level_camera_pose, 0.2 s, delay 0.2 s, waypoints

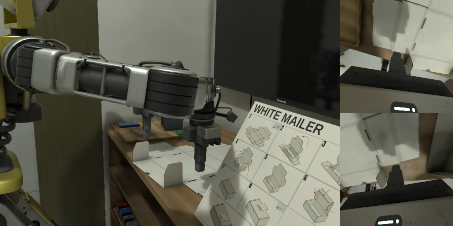R 82 342 851, -1 100 0, 48 0 -88, 0. L -78 342 1147, 0 100 -1, 48 -1 -88, 0. Base. Camera 414, 0 22 97, 100 -1 0
R521585463499600500548500412000 L481585537500600499548499412000 B500500500

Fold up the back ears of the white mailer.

R533586467495600507548508413000 L491586545504600493548492413000
